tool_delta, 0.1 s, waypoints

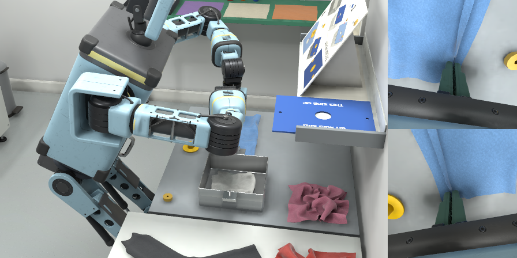R 82 1024 1486, 0 100 0, 98 0 -19, 2. L 118 1024 1699, -1 100 0, -98 -1 18, 2. Base. Camera 1041, -1 53 85, 100 2 0

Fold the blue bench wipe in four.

R500496500499500499523 L500504499501500500523 B500500500
